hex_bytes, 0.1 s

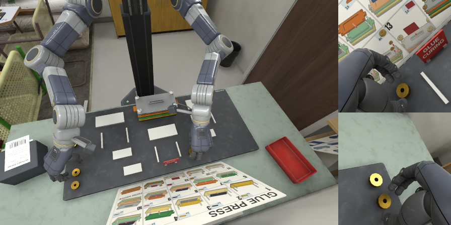R -319 602 127, 0 100 0, -58 0 -82, 35, tips 15 22 124, 24 72 126, 7 72 125, -10 40 66, -22 39 59. L 125 601 210, 0 100 0, -8 0 100, 35, tips 15 -22 124, 24 -72 126, 6 -72 126, -10 -40 66, -21 -39 60. Base. Camera 654, 4 84 54, 100 -5 0

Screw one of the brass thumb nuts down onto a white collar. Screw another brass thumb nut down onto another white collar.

80380580580380080FA707FF8248047FF7E88088007E0800800800800800800800800800800800800800A937FF7E6801800827800800820800800800800800800800800800800
